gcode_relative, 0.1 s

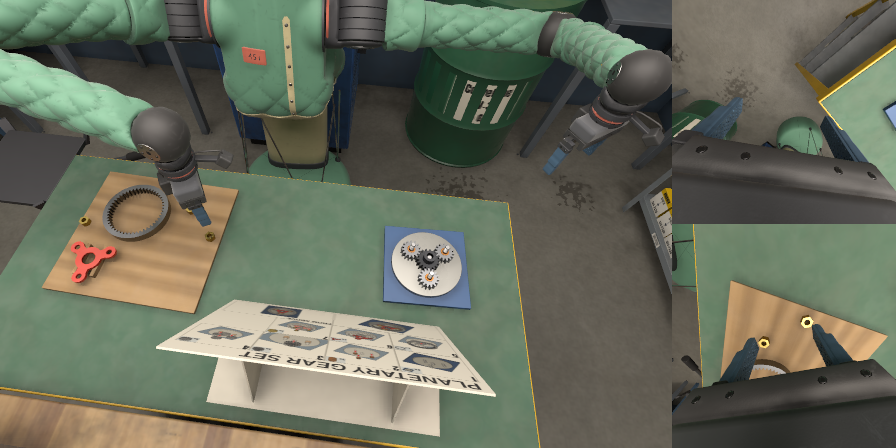R 623 -91 84, 0 0 -100, 91 42 0, 76. L 494 704 130, 0 0 -100, 50 -87 0, 110. Camera 1044 203 746, -50 -1 -86, -4 100 2

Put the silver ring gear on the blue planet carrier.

T1 G91 G1 X-3.6 Y-24.2 Z-1.2
